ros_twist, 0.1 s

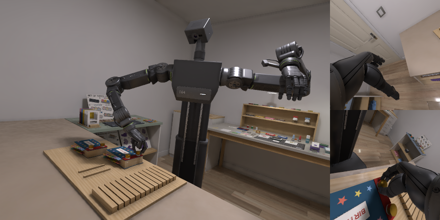R 324 -219 77, 0 -2 -100, -19 98 -2, 18, tips 11 25 104, 20 55 105, 6 57 105, -9 35 47, -18 35 43. L 395 360 419, 0 0 -100, -100 0 0, 81, tips 13 10 103, 18 -89 104, 3 -90 105, -11 -90 102, -24 -88 86. Base. Camera 1102 124 400, -95 -27 -12, -29 95 10

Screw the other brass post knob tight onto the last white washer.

right_twist: {linear: {x: -0.003, y: 0.005, z: -0.002}, angular: {x: 0.03, y: 0.00, z: -1.68}}
right_gripper: {position: 0.003}
right_thumb: {thumb_x: 0.000, thumb_y: 0.000, thumb_z: 0.000}
right_index: {index_x: 0.000, index_y: 0.009, index_z: 0.000}
right_middle: {middle_x: 0.000, middle_y: 0.000, middle_z: 0.000}
right_ring: {ring_x: 0.000, ring_y: 0.000, ring_z: 0.000}
right_little: {little_x: 0.000, little_y: 0.000, little_z: 0.000}
left_twist: {linear: {x: -0.001, y: 0.004, z: -0.001}, angular: {x: 0.00, y: 0.00, z: 0.00}}
left_gripper: {position: 0.081}
left_thumb: {thumb_x: 0.000, thumb_y: 0.000, thumb_z: 0.000}
left_index: {index_x: 0.000, index_y: 0.000, index_z: 0.000}
left_middle: {middle_x: 0.000, middle_y: 0.000, middle_z: 0.000}
left_ring: {ring_x: 0.000, ring_y: 0.000, ring_z: 0.000}
left_little: {little_x: 0.000, little_y: 0.000, little_z: 0.000}
cmd_vel: {linear: {x: 0.000, y: 0.000}, angular: {z: 0.00}}
